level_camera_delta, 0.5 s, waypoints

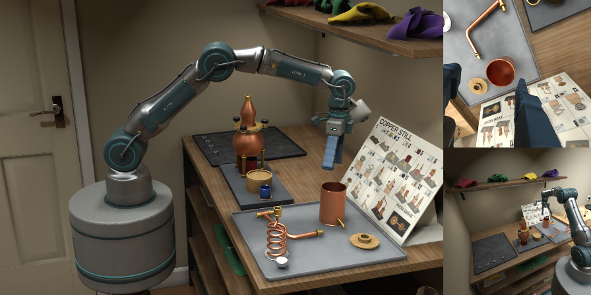R 352 629 1507, 0 100 1, 45 -1 90, 90. Base. Camera 825, -1 36 93, 100 2 0

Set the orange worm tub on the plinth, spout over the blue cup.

R510591493500510499500 B500500500
